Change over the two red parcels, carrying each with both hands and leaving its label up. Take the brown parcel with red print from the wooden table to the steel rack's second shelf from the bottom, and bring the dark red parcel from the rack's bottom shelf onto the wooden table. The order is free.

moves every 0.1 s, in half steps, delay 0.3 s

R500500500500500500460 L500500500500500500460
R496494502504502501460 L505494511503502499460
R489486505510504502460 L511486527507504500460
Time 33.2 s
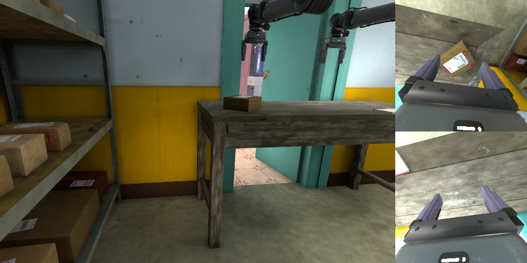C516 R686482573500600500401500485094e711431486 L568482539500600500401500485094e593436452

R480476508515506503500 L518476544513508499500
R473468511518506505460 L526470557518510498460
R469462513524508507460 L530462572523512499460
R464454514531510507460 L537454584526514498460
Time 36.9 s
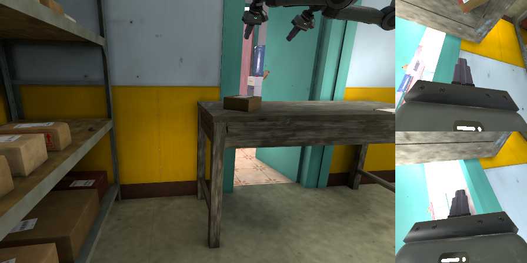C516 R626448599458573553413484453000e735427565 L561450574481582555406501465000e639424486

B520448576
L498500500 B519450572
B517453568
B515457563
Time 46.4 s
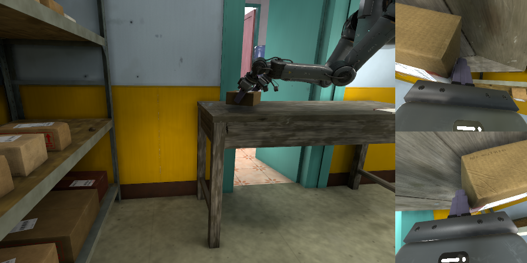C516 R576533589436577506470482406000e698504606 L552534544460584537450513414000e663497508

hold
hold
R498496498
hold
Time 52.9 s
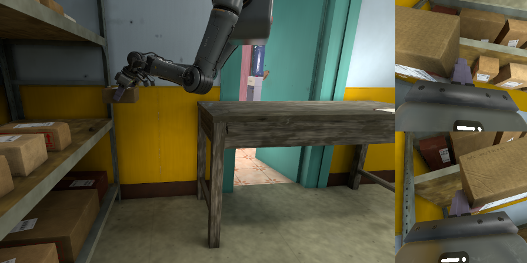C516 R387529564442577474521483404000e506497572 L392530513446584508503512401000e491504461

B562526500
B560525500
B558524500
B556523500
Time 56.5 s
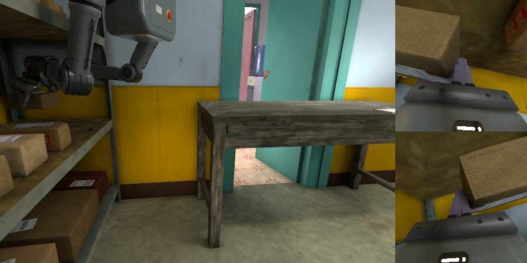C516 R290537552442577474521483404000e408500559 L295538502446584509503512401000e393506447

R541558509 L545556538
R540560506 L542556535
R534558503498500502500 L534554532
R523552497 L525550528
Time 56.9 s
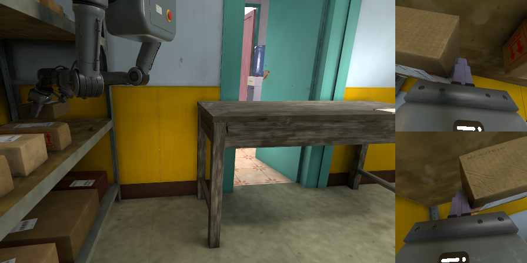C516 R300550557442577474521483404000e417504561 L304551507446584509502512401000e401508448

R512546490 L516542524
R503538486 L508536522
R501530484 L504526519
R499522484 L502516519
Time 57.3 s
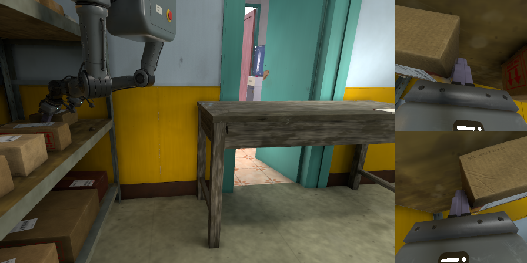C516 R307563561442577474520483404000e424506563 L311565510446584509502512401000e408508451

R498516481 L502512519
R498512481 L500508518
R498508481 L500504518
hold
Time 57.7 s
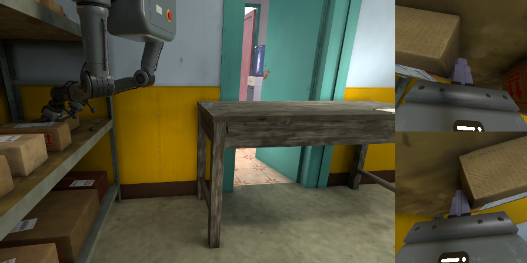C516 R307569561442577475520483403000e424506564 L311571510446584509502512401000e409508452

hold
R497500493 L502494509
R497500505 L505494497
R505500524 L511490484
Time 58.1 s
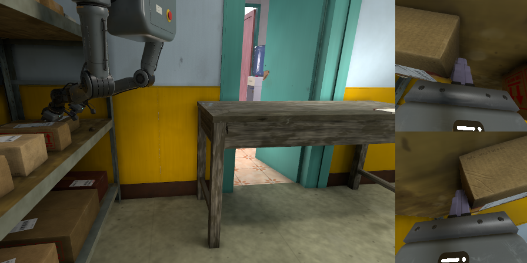C516 R307570561442577475520483403000e424506564 L311572510446584509502512401000e409508452

R519498537498500500500 L523484476
R549496539 L548474483
R575492534502500498500 L570464498500502498500
R594492540512504490500 L589468514504508499500
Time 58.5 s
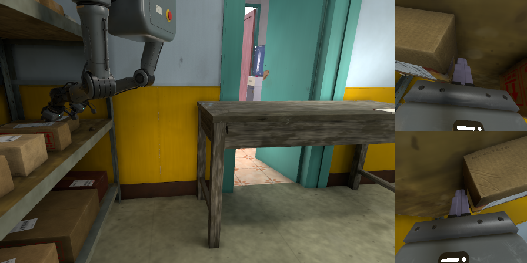C516 R308570565442577473521482404000e424506566 L314569507446584511501513401000e413509448

R599490547522508484500 L598480528511516498500
R600488549527508479500 L603488534513518499500
R602488550529508477500 L603490534513518499500
R602488552529508477500 L603490536513518499500
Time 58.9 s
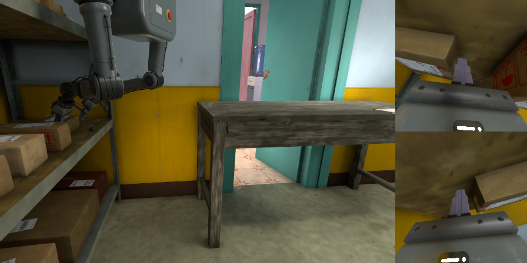C516 R327568574446582482517489402000e441509568 L332563510448584518494518402000e425509442

R600488551529508479500 L603490536513518499500e559486463
R592486548526508481500 L595492532513518499500
R583488542524508483500 L586492528511516498500
R568490535520506484500 L570492525509514498500
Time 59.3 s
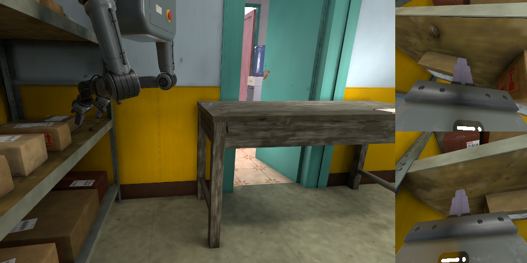C516 R349565586460592504511509401000e458508573 L355561518452582533481527405000e440507435

R557492530517504487500 L557494520509510498500
R546492524515504489500 L548494516506508499500
R541494519512504490500 L542496515506508499500
R524496513 L525498509
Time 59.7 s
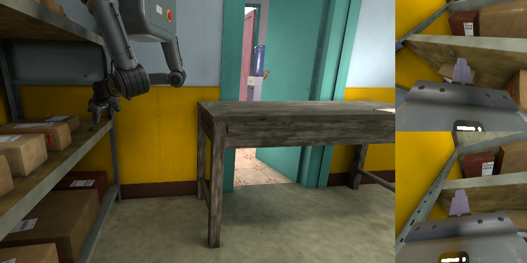C516 R365562594471594520508524403000e470503582 L371559523457580543472534410000e448504429

L506500501
hold
hold
hold
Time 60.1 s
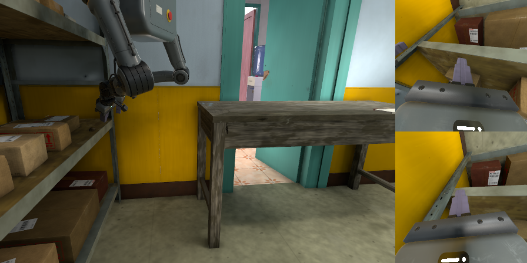C516 R371562597476593526508528404000e473500586 L377558526459578547469536412000e450502428

R500504500 L502504500
R500510500e500510500 L500508500e498510500
R500516500e500518498 L500516500e498518500
R500522500e501526496 L500522500e500524500
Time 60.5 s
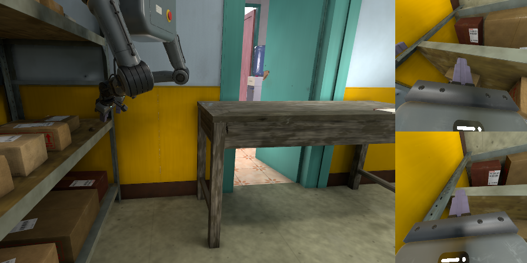C516 R371562596476594526508528404000e473500587 L377559525459578547469536412000e450502428

R500526500e500530498 L500528500e500528500
R500534500e500536500 L500534500e500536500
R500540500e500540500 L500538500e500540500
R500546500e500540502 L500544500e500542500
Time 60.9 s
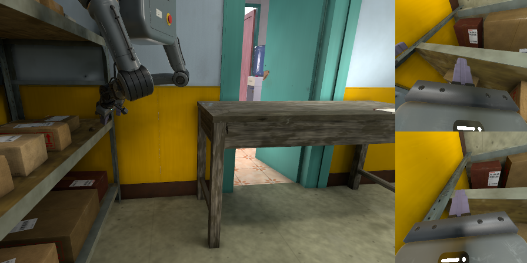C516 R371567596476594526508528404000e473506586 L377564525459578547469536412000e450507428

R500550500e499538506 L500550500e498542500
R500548500e498538508 L500550500e498542500
R500542500e500540502 L498544500e500542500
R500542500e500542500 L498542500e500542500
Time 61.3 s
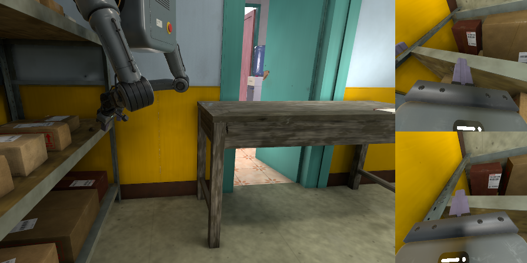C516 R371576596476594526508528404000e473512587 L377572525459578547469536412000e450514428

R500542498e500542498 L500540500e500542500
R500540498e500542498 L500540500e500540500
R500540500e500540500 L500540500e500540500
R500538500e500540500 L500538500e500540500
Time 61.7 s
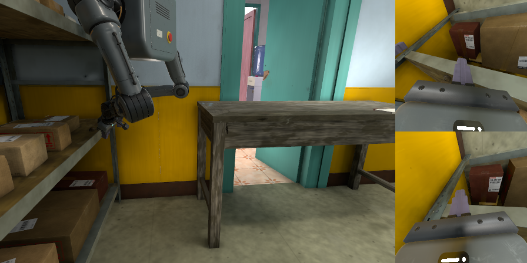C516 R371587597476593526508528404000e473523588 L377583525459578547469536412000e450526428

R500540500e500540500 L500540500e500540500
R500540500e500540500 L500540500e500540500
R500538500e498540500 L500538500e500540500
R500540500e500540500 L500540500e500540500
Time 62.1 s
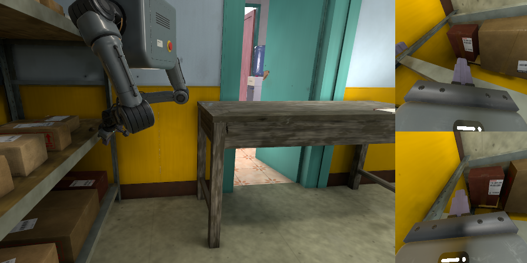C516 R371595596476593526508528404000e473532587 L377592525459578547469536412000e450535428

R500540500e500540500 L500540500e500540500
R500540500e500542500 L500540500e500540500
R500542500e500542500 L500542500e500540500
R500542500e500542500 L500542500e500540500
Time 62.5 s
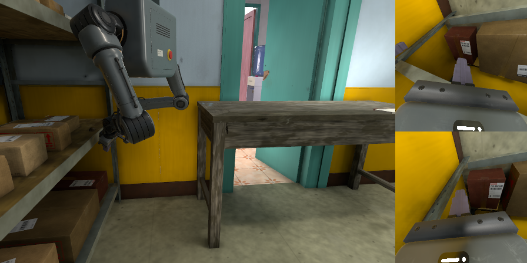C516 R371604596476594526508528404000e473541588 L377601525459578547469536412000e450543428

R500540500e500540500 L500540500e500540500
R500538500e500540500 L500538500e500540500
R500538500e500542498 L500538500e500540500
R500542500e500542500 L500542500e500540500
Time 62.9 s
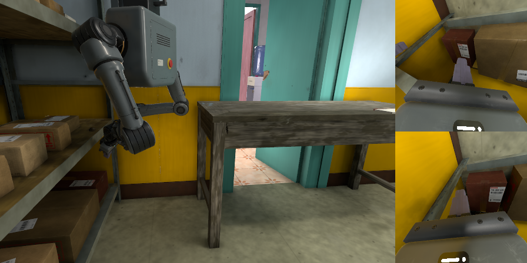C516 R371613596476594526508528404000e473550588 L377610525459578547469536412000e450552428

R500542500e500540500 L500540500e500540500
R500538500e500540500 L500538500e500540500
R500540500e500540500 L500540500e500540500
R500540500e500540500 L500540500e500540500
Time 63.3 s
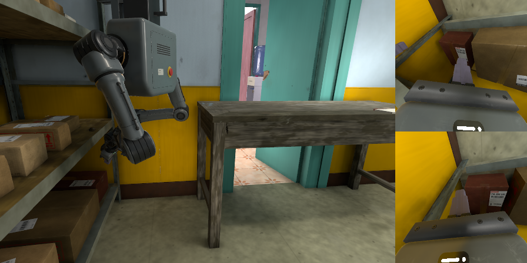C516 R371621596476594526508528404000e473557587 L377618525459578547469536412000e450559428

R500540500e500540500 L500540500e500540500
R500538500e500540498 L500538500e500540500
R500538500e500540500 L500540500e500540500
R500540500e500540500 L500540500e500540500
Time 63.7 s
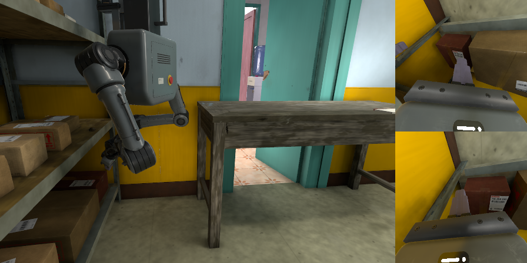C516 R371631596476593526508528404000e473568588 L377628525459578547469536412000e450570428

R500540500e500540500 L500540500e500540500
R500540500e500540500 L500540500e500540500
R500542500e500540502 L500542500e500540500
R500540500e500540500 L500540500e500540500
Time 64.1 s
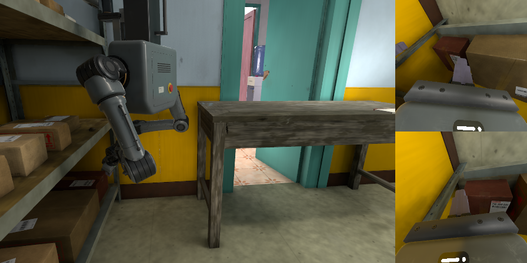C516 R371639597476593526508528404000e473575587 L377636525459578547469536412000e450577428

R500538500e500540498 L500538500e500540500
R500540500e500540500 L500538500e500540500
R500540500e500540500 L500540500e500540500
R500538500e500540498 L500540500e500540500
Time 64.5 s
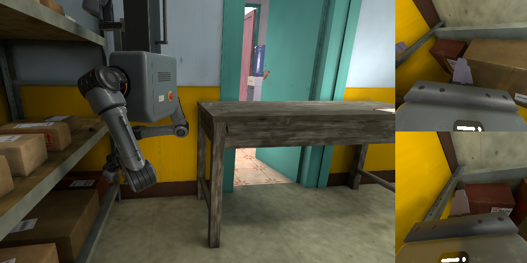C516 R371649597476593526508528404000e473586587 L377646526459578547469536412000e450588428

R500534500e501542496 L500534500e500540500
R500530500e500544492 L500528500e502540498
R500522500e500534492 L500522500e502532500
R500516500e500520498 L500518498e500520500
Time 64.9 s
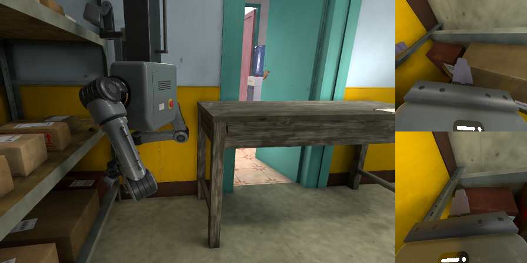C516 R371657597476593526508528404000e473595587 L377654526459578547469536412000e450597428

R500510500e500508502 L500510500e500508500
Re500502502
hold
R500502500 L500502500
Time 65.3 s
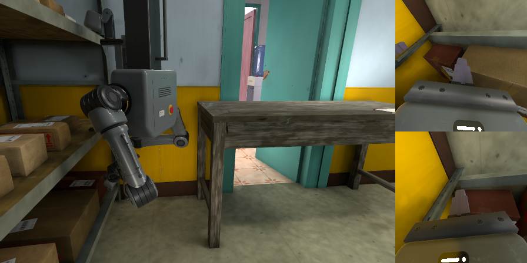C516 R371661596476593526508528404000e473600586 L377658525459578547469536412000e450602428

hold
hold
R491496506504502501500 L484504507498496500500
R481490512510504502500 L464504515496492499500
R472486519514506501500 L444504523495488497500
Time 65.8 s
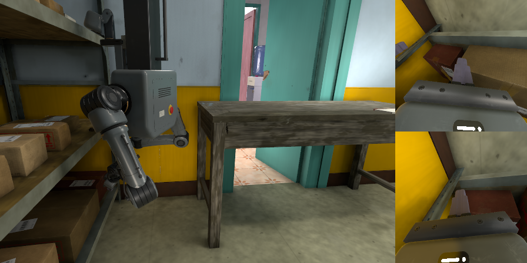C516 R371661596476594526508528404000e473600586 L377658525459578547469536412000e450602428

R464482525516508501500 L432506531495486497500
R460478526518508504500 L421508535493482496500
R456480526520508504500 L416510532493482496500
R446492526518508502500 L418508530495484497500
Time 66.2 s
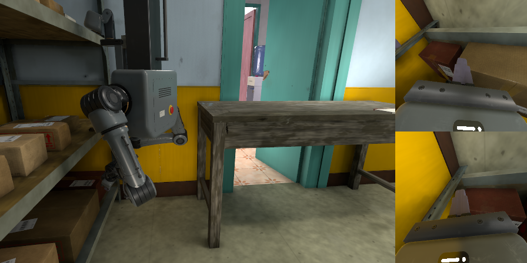C516 R367659599476591534504536407000e466597598 L368659529457580541476534409000e444605438

R432506525512506500500 L421508527495488497500e429508549
R418518520506502501500 L421508525e420506532
R413524515504502501500 L422510521498496500500e424502523
R418524514 L430508520498496500500e425500515
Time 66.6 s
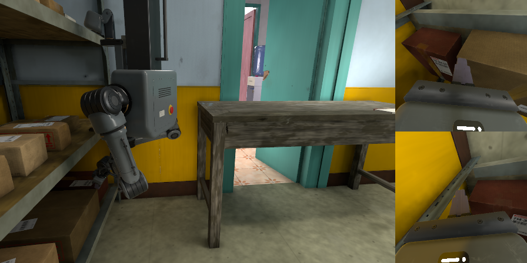C516 R356656605477585548498548413000e450593607 L351661536455583532488530405000e430607453

R427520516502500500500 L439508520e431498510
R442516515502500502500 L452506517500498500500e449496512
R456514513 L463506513e461494512
R467512510502500500500 L473504511e467494510
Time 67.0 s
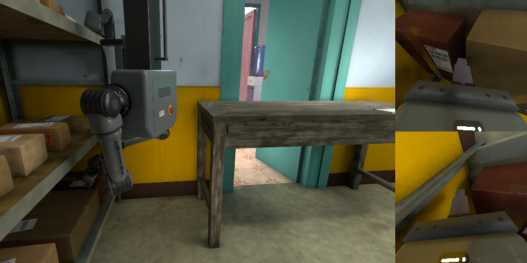C516 R337661609477583550496551414000e433594604 L334663541454584529492528404000e413607457

R472510506 L478504508500500500500e472496506
R473510505 L476504505500498500500e474496507
R474508505 L476502505e476496507
R483504503502500500500 L487500505e485496505
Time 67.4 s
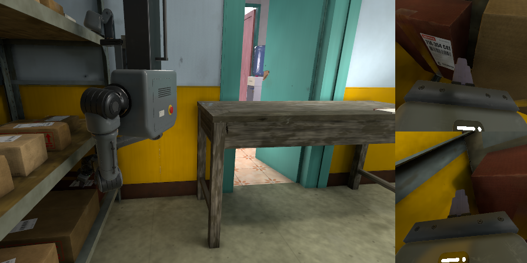C516 R328664612477582552496552415000e425593601 L326664544454584528493528404000e406606459

Le493498503
hold
L504502499
R502500500
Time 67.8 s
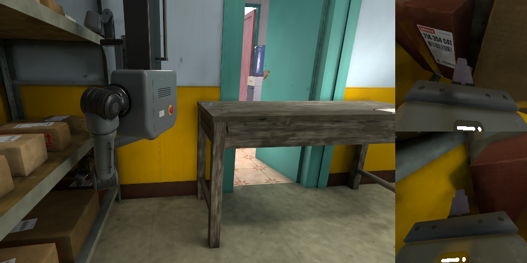C516 R323665612477582552496553415000e421592600 L321664545454584528493528404000e402605460

hold
R496498501 L496500501
L496500499
hold
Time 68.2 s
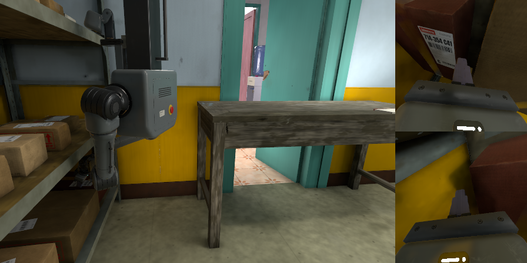C516 R324665612477582552496553415000e421592600 L322664545454584528493528404000e402605460

hold
hold
hold
R500502502 L500502502
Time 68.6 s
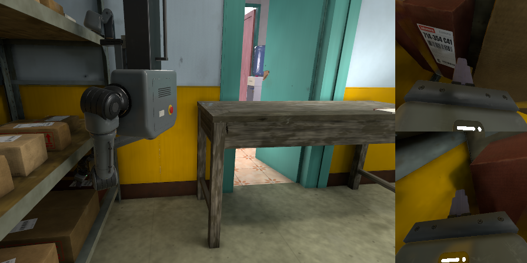C516 R323665612477582552496553415000e421592600 L322664544454584528493528404000e402605460

R499506504 L500508502498500500500
R499508504 L500510500
R497510504 L500510500
R497510504 L500510500
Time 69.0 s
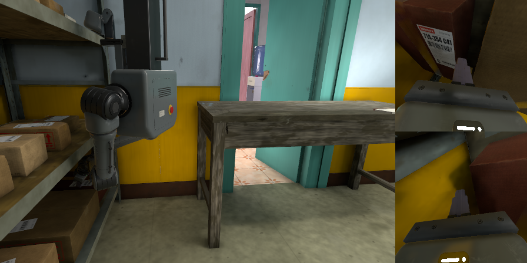C516 R323665613477582552496553415000e421592600 L322665545454584528493528404000e402605460

R499510504 L500512500
R499510504 L500512500e494500499
R499510504 L500512502e491502496
R499510504 L498510500e493500496
